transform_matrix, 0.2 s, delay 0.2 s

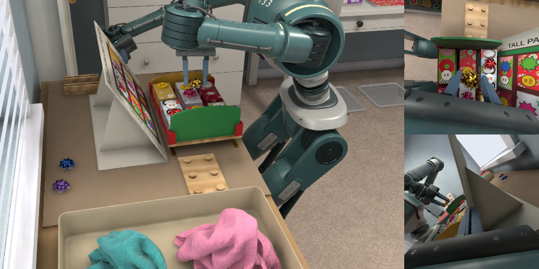R 512 -196 133, -15 99 -1, 86 13 -50, 3. L 297 44 180, 1 36 -93, 100 -4 0, 43. Base. Camera 433 1240 817, -11 -82 -56, -99 11 4
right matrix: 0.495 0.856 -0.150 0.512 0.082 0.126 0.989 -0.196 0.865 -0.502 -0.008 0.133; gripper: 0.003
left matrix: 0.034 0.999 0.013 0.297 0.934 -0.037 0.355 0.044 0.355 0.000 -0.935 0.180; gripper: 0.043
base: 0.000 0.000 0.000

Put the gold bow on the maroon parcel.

right matrix: 0.497 0.855 -0.152 0.512 0.084 0.127 0.988 -0.196 0.864 -0.504 -0.009 0.133; gripper: 0.000
left matrix: -0.245 0.965 -0.096 0.241 0.905 0.263 0.333 -0.043 0.347 -0.005 -0.938 0.150; gripper: 0.037
